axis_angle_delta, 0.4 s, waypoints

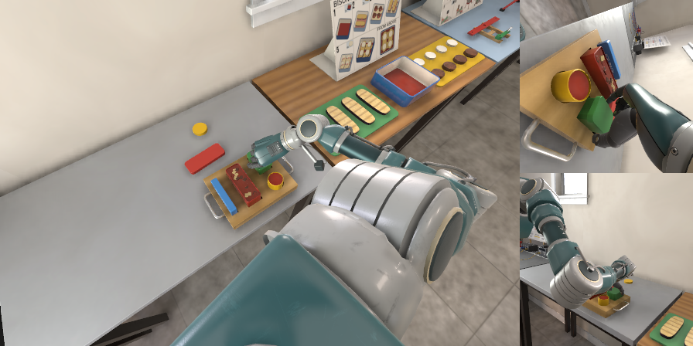R 368 -318 69, 52 -9 -85, 17 99 0, 47, tips 15 4 124, 15 89 125, 6 44 71, -10 40 64, -22 40 56. Base. Camera 96 -50 688, 33 -33 -88, -70 -71 0

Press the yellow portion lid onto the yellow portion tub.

position: 0.1 0.0 0.3; gripper: 4.8; thumb: 0.0 0.0 0.0; index: 0.0 0.0 0.0; middle: 0.0 0.0 0.2; ring: 0.0 0.0 0.3; little: 0.1 -0.1 0.3
